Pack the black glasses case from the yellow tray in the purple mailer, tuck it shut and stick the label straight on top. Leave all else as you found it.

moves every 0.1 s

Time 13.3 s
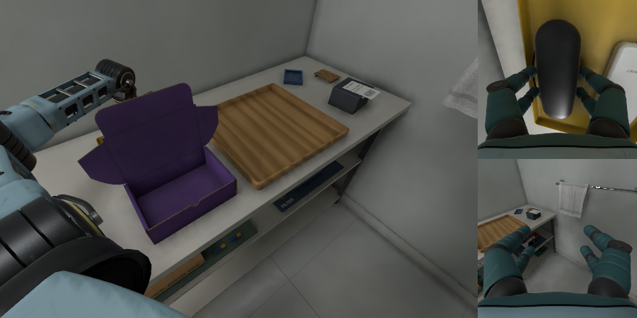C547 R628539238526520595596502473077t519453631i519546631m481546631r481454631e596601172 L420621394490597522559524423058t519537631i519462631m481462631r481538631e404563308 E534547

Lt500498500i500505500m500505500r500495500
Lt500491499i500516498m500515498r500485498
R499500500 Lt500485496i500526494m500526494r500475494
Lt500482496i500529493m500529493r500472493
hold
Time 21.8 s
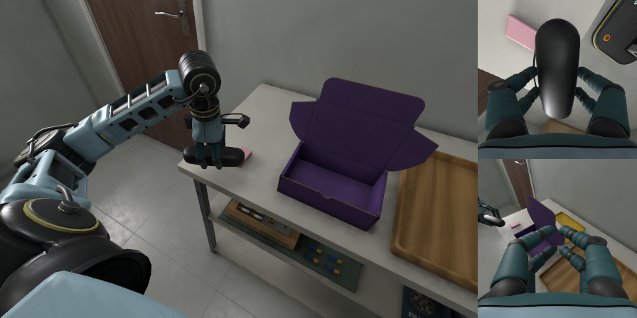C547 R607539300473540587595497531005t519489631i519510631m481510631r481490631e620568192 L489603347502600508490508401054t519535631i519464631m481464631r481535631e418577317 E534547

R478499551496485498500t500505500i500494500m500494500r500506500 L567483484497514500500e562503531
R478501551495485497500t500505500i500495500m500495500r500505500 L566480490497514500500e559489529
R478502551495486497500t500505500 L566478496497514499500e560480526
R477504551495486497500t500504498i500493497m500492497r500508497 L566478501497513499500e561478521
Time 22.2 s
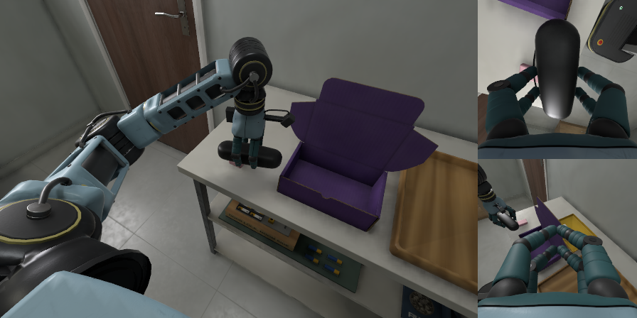C547 R600540317460546579588497547000t519493632i519507632m481507632r481493632e618566214 L511597344503600504474505404054t519535631i519464631m481464631r481535631e439576327 E534547

R477506550496486498500t500504498i500492497 L566480503497513499500
R476507549496486498500i500493497m500493497r500507497 L567485500497514499500
R476508548496486498500t500504499i500493497m500493497r500507497 L567492495498514498500
R476509546496487498500 L565499489498514498500e555483498
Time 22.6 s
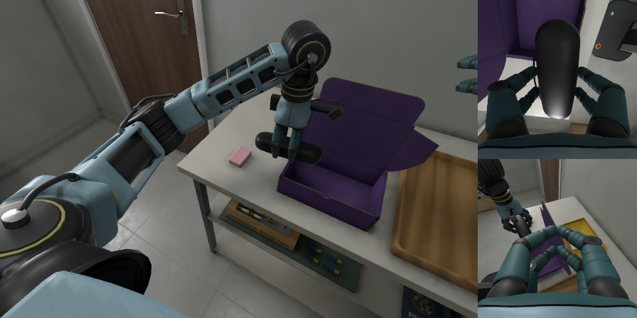C547 R593543333448551569579499561000t519493631i519506632m481506632r481494632e611560232 L533592343503600500459501409054t519535631i519464631m481464631r481535631e461570331 E534547

R478510541496488498500i500494497 L558503487498512498500e545478497
R482508532497491498500 L544504487498509498500e532479497
R487506521498494498500t500503498m500494497r500506497 L530504490499506498500e521482498
R492502510499497499500i500494497
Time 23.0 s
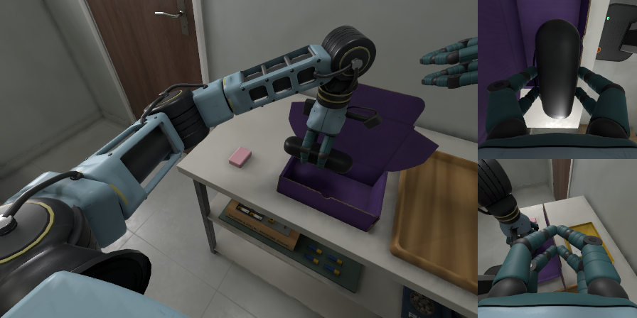C547 R588546343442554561573500569000t519494631i519506632m481506632r481494632e602553245 L547593339503600498450500414054t519535631i519464631m481464631r481535631e474563329 E534547

R495501503
hold
hold
Rt500503499i500495498
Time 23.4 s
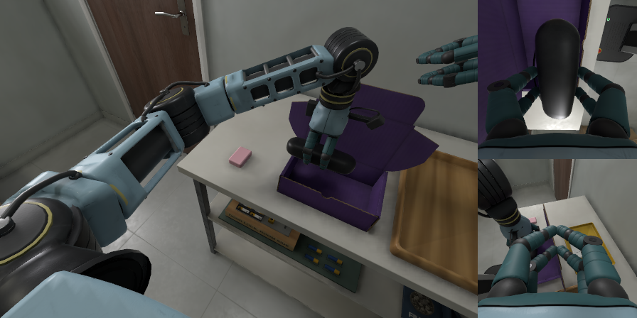C547 R587546345442555560572500570000t519493631i519505631m481506632r481494632e601552246 L549593339505600498449500414054t519535631i519464631m481464631r481535631e474562329 E534547

Rm500495497r500505497
L500499499
hold
R499498499t500502499
Ri500496498
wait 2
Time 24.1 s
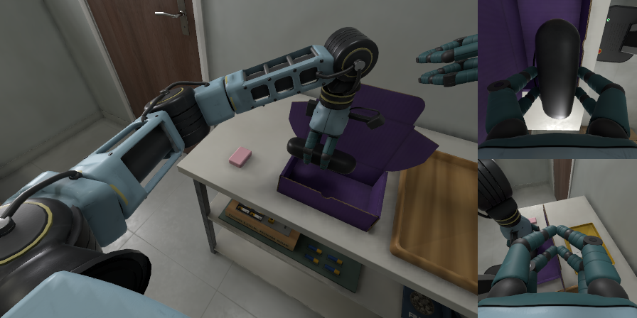C547 R587546345442555560572500569000t519493631i519506631m481506631r481494631e600552246 L549593339505600498449500414054t519535631i519464631m481464631r481535631e474562329 E534547

Rm500496498r500504498 Lt500485498 E499500
R499500498 E486499
E460496
E425493
L499499499 E393491
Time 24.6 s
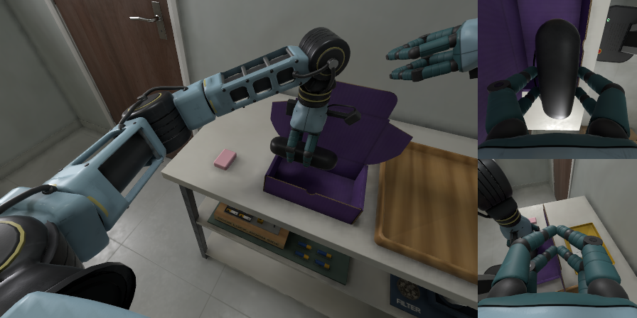C546 R571546354435555552562500578000t519493631i519506631m481506631r481494631e597552258 L535594344505600498460500408054t519535631i519464631m481465631r481535631e462562325 E527546

E371489
E365488
E376489
R500499498 E403491
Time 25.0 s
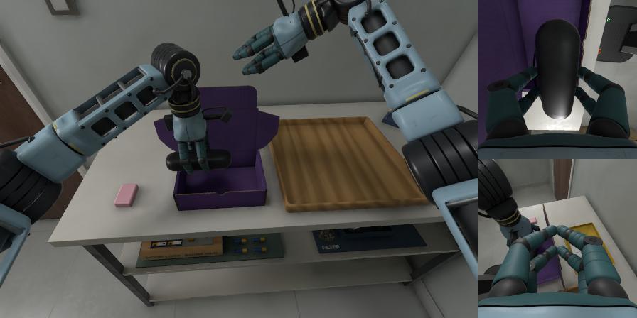C544 R505547372418555517520500598000t519493631i519506631m481506631r481494631e573553298 L478595346505600501507500400054t519535631i519464631m481465631r481535631e421563296 E500544

E439495
Rt500502499
hold
hold
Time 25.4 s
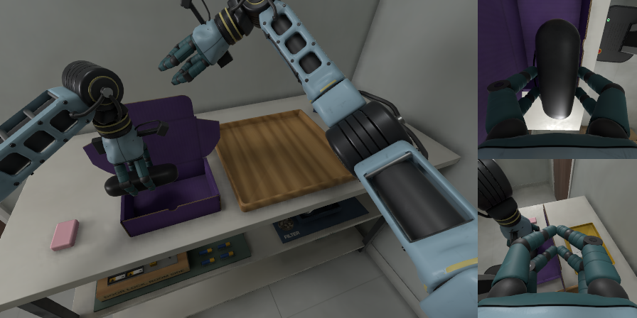C543 R466547367416555494493500600000t519493631i519506631m481506631r481494631e551553315 L446595335505600502533500406054t519535631i519464631m481465631r481535631e406563271 E484542

Rr500503498
Ri500497498m500497498
hold
Rm500497498 L501500499
R500500498t500501499 L503503502
R499500498 L506507505e506498504
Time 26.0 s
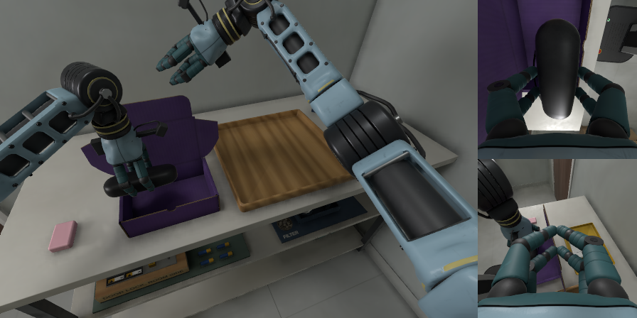C543 R466547367416555494492500600000t519493631i519506631m481507630r481493630e550553315 L446596335505600502534500406054t519535631i519464631m481465631r481535631e406564271 E484542

R498500498 L512514510e511495508
R497500497t500502499 L516521514
R496501497 L519528516500500500500
R496501497 L519533516
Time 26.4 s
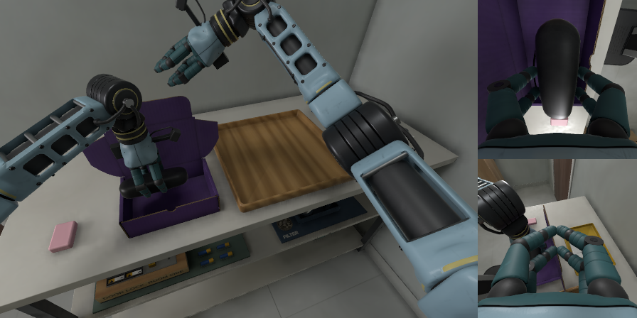C543 R464548366416555493492500600000t519492630i519506631m481507630r481493630e550554315 L451604340505600501534500406054t519535631i519464631m481465631r481535631e410563273 E484542

R496501497 L518536514
R496501497 L516537511
R495501496i500496498 L512535507
R495501496 L509531504
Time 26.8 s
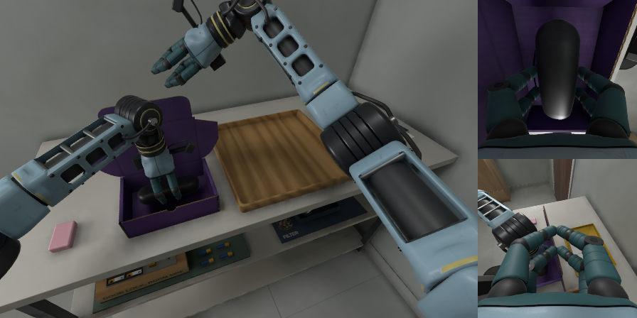C543 R463549366416555494492500600000t519492630i519506630m481507630r481493630e549554314 L456616344505600501534499406054t519535631i519464631m481465631r481535631e416567276 E484542

R495501496 L505525501
R496501497 L504519500t500489499i500521496m500521496r500480497
R497500497 L502513499t500496499i500507499m500507499r500493499
R498500497 L502509499t500501500i500499500m500499500r500501500
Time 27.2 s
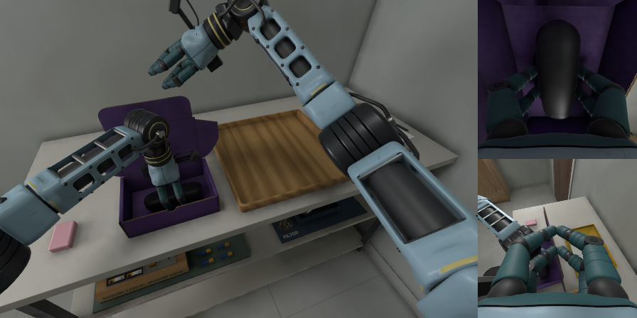C543 R461549366416555494492500600000t519492630i519505630m481507630r481493630e548554314 L458622344505600501534500406055t519535631i519464631m481464631r481536631e418570276 E484542

Lt500503500i500497500m500497500r500503500
Lt500504500i500495500m500495500r500504500
Lt500506500i500494500m500494500r500505500
Lm500494500
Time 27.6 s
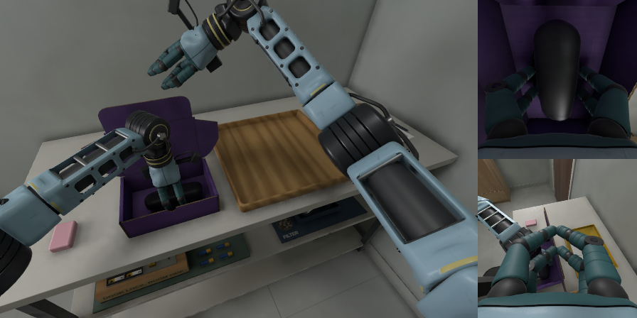C543 R461549365416555494492500600000t519492630i519505630m481507630r481493630e548554315 L458623344505600502534500406066t519541631i519458631m481459631r481541631e418571276 E484542

Lt500502500i500498500m500495500
R500499498 L500499499r500501500
Li500501500
hold
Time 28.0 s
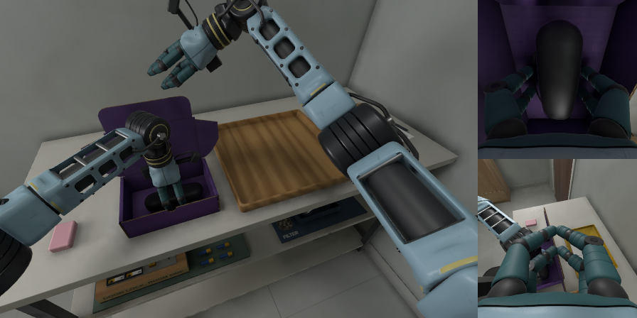C543 R461549365416555494492500600000t519492630i519505630m481507630r481493630e548554315 L458623344505600502534500406069t519542631i519457631m481456631r481542631e418571276 E484542

Ri500497499 Lm500499501
Lm500501500
L500497498m500502500
Ri500497498 L500492498m500503500
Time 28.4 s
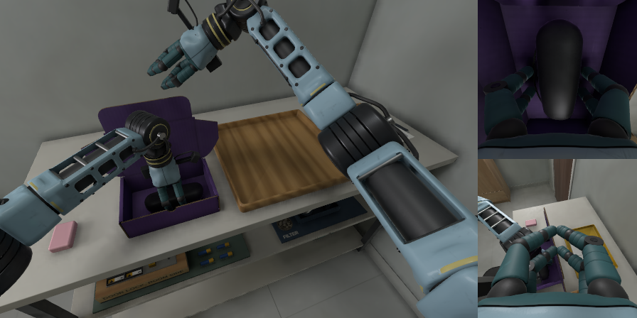C543 R461549365416555494492500600000t519492630i519506631m481507630r481493630e548554314 L458623344505600502534500406068t519542631i519457631m481456631r481542631e418571276 E484542

L500484497
L499474496
L497465492501500499500
R500502498 L495458487502500498500
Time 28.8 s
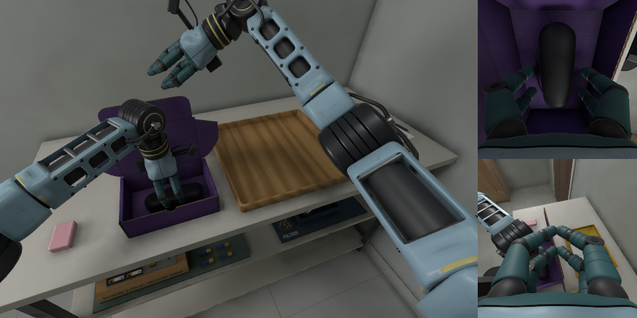C543 R461549365416554493492500600000t519493630i519506630m481507630r481493630e548554314 L457614343505600503534501406068t519542631i519458631m481458631r481542631e416568276 E484542

R500505498 L490457479505499495500t500489500i500511500m500511500r500489500
R500511498 L483461468509498491500t500488500i500512500m500512500r500488500
R501514496 L475467458513496486500t500488500i500512500m500512500r500488500
R502515491 L466473451515496483500t500488500i500512500m500512500r500488500
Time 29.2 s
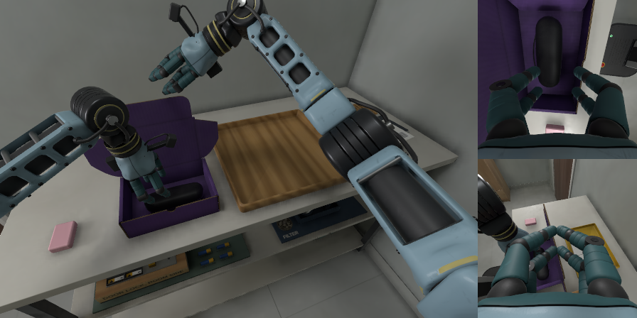C543 R461553365416555494492500600000t519493630i519506630m481507630r481493630e549557314 L452602333516598514537508407045t519530631i519469631m481468631r481531631e402567268 E484542

R504514487i500496499 L458476451516495482500t500498500i500502500m500503500r500498500
R507511482501499501500 L451477457516496482500t500493499i500511498m500511498r500489498
R508510479502499501500 L446477468515496483500t500496500i500505500m500505500r500495500
R509513478504500501500 L441478483514496485500m500505500
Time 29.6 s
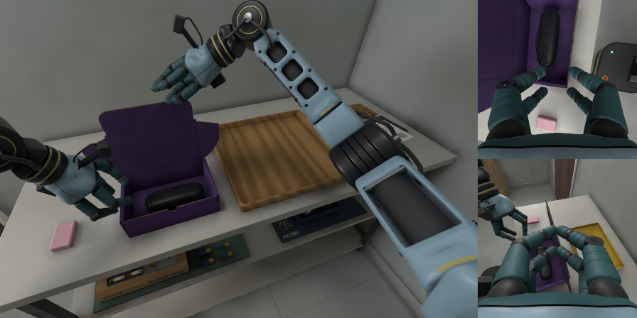C543 R463556360416554495492498600000t519493630i519506631m481505629r481493630e555563316 L436594321534588534544517412030t519523631i519477630m481477631r481523630e383569243 E484542

R509517480505500501500 L439479499513497486500t500498500i500503500m500504500r500497500
R508521482505500502500m500499500 L439481515512497487500t500491497i500514496m500514496r500486496
R507525484506499502500m500501501r500505498 L443483529511497489500t500500501i500501500m500501500r500499500
R507528487507499502500m500504502 L448486540510497490500t500501501m500498501
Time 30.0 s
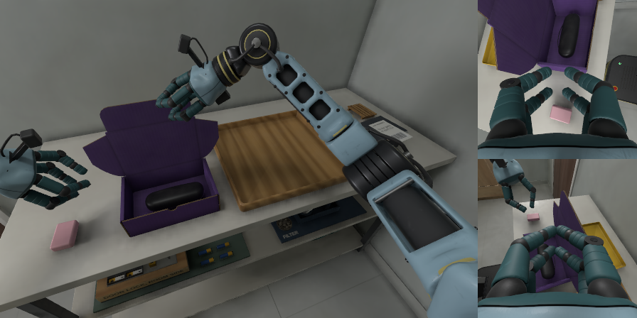C543 R465562354415552498492491599000t519493630i519506631m481504629r481491631e563571314 L416587327545577546550522416019t519519630i519483629m481484629r481517629e378567229 E484542

R506522488508499503500 L457487546509497492500i500494502r500506502
R506520487509500503500 L467487544508498494500t500502500
R504521489509500503500 L478489538506498496500
R503524493508500503500 L487493529504498497500m500499500
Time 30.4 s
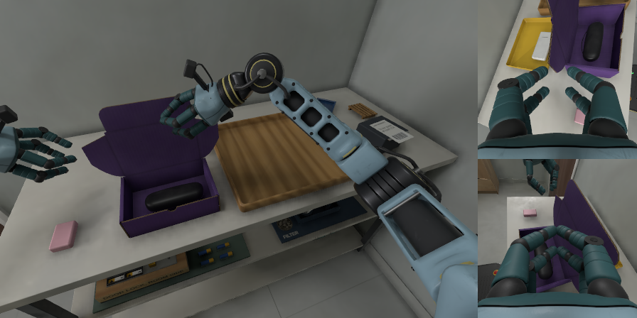C543 R466569350413549504493480598000t519493630i519506631m481506629r481493630e570578311 L405583341550569553553524419027t519522631i519479631m481479631r481521631e381569238 E484542

R502525498508499503500 L494496519
R501524500507499503500t500498501i500502501m500506502r500497501
R502520501506500502500t500500501m500504502r500498501 L501499503
R506513501505500502500
